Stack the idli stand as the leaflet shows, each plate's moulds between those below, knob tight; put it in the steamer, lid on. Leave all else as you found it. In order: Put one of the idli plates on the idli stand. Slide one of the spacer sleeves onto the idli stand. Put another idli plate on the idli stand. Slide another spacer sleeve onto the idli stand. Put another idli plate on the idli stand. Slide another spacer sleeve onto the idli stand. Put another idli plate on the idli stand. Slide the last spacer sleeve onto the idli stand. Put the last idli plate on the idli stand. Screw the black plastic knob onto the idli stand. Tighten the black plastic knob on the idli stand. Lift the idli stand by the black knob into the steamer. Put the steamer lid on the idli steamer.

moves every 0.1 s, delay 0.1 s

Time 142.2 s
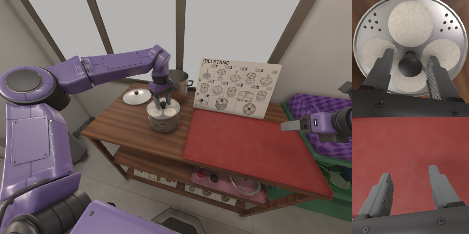C545 R598583317505582557600500492053e630567215 L481597363500600500420500440050e416542310 E517545

L500496499500478500500
L500497500500456500500
L500498500500439500500
L500498500500432500500
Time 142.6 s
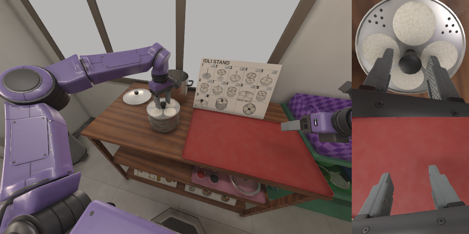C545 R598583317505582557600500492053e630567215 L481595363500600500439500420050e416542310 E517545

L500498500500429500500
L500498500500429500500
L500498500500428500500
L500498500500428500500
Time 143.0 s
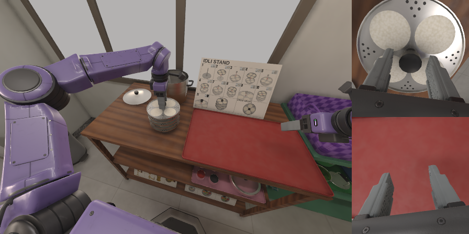C545 R598583317505582557600500492053e630567215 L481595364500600500514500401050e416542310 E517545

L500497500500428500500
L500496500500432499500
L499488500503449498500
L496480501507467497504
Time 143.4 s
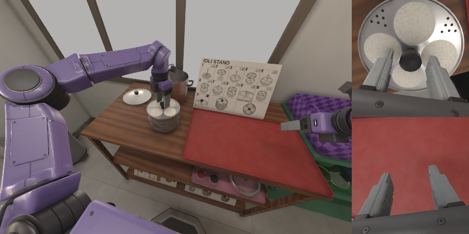C545 R598583317505582557600500492053e630567215 L481594364500600500580500440050e416542310 E517545

L483477498512480497500
L469480495516485496500
L454488491518486496500
L446493489519486495500
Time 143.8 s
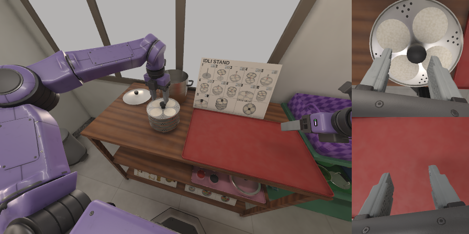C545 R598583317504582557600500492053e630567215 L475587363502599514593503463054e404542303 E517545

L442496487519486496500
L441497487519485496500
L441497487519485496500e446548463
L441497487518485496500e452561466
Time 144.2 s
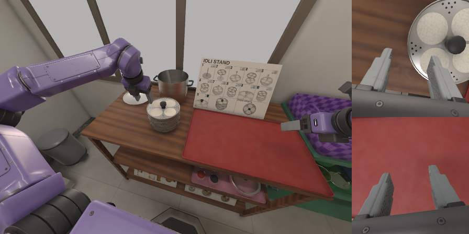C545 R598583317504582557600500492053e630567215 L457585359503593536598504480054e385552291 E517545

L441497487518486496500e461568468
L443497487517486497500
L451497489515487497500
L462497491511490498500
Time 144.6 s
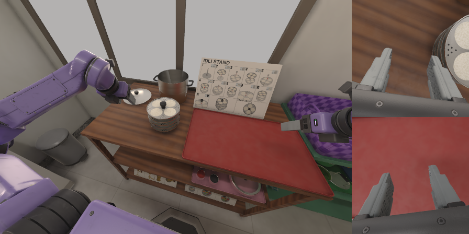C545 R598583317505582557600500492053e631567215 L438584354501584555600501496054e373574280 E517545

L477499495507494499500
L488500498503497501500
hold
hold
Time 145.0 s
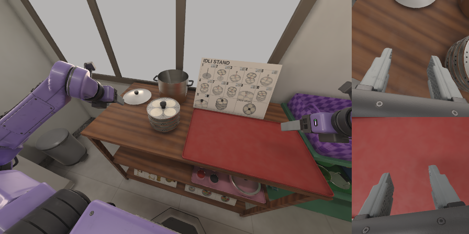C545 R598583317505582557600500492053e630567215 L431584353499579562600499503054e372582277 E517545

hold
B500500499
B500500491
B500500475
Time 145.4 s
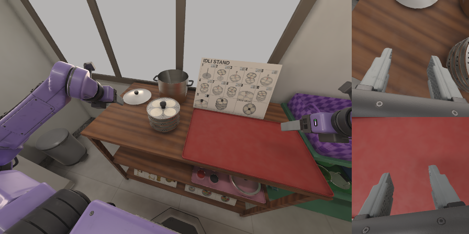C545 R598583317505582557600500492053e630567215 L430584353498579561600500503054e372581277 E517545

R501500499 L502500500 B500500457
B500500443
R502500498 B500500434
R501500499 L501500500 B500500429
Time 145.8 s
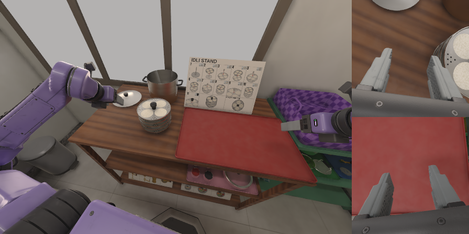C545 R599583317505582557600500492053e630567212 L431584353498579561600501503054e373581280 E517545

B500500430
B500500436
B500500448
B500500463
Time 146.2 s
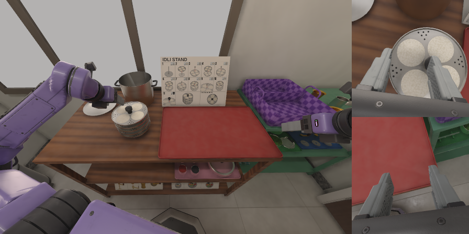C545 R599583317505582557600500492053e630568213 L431584353497579561600501503054e373581279 E517545

B500500481
R498500501 L498500499
hold
hold
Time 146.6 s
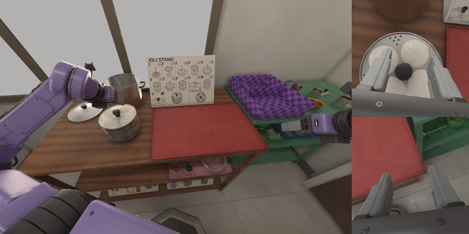C545 R599583317505582558600500492053e630567215 L431584353497579561600501503054e372581277 E517545

hold
hold
L499509498500499500500
L498518497500498500500
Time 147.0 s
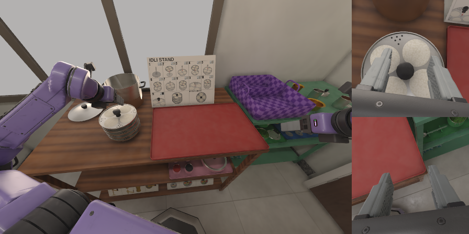C545 R598583317505582557600500492053e630567215 L431584352497579561600501503054e372581277 E517545

L498524497
L499523498
L499521499500499499500e498511491
L500519499
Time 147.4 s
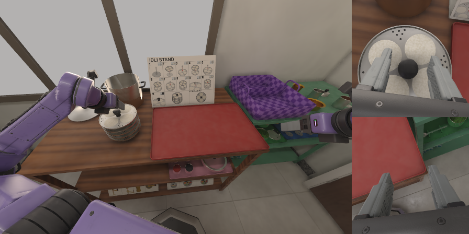C545 R598583317505582557600500492053e630567215 L430592352497579561600500505054e371587274 E517545

L500513499
hold
hold
L500501500500500500460
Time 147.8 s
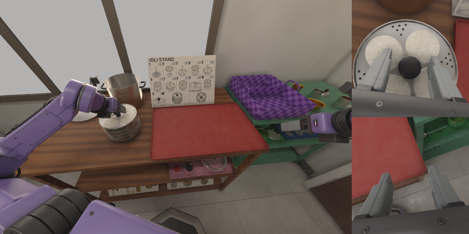C545 R598583317505582557600500492053e630567215 L430595351497579562600500506054e371588273 E517545

L500500500500500500460
L500500500500500500460
L500500500500500501490
L500500500500500501490
L500500500500500501490
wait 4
L500489501
L500477502
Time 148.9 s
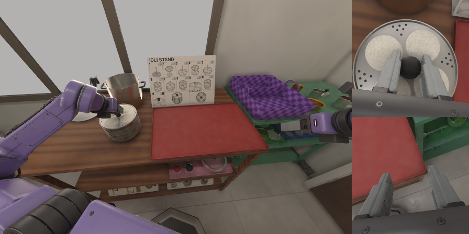C545 R598583317505582557600500492053e630567215 L430595352497579562600500506030e371588273 E517545

L499459505
L498445507502499500500
L498434508
L498432510502498500500
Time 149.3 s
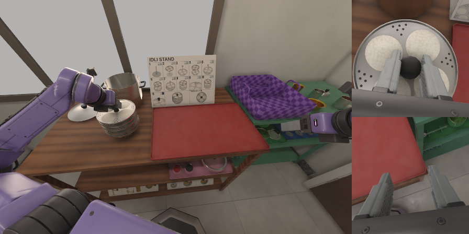C545 R598583317505582557600500492053e631567215 L429584353496580560600500506030e372578277 E517545

L498432512502498500500
L498435514502498500500
L497439519502498500500e515463516
L494444527502498500500e517465516
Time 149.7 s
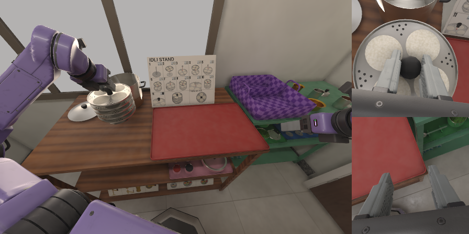C545 R598583317505582557600500492053e631567215 L428563358495580560600500508030e376564282 E517545

L492456538502498500500e518470517
L490468548502498500500e519474517
L489481554502498500500e520479518
L488489557501498501500e521483519
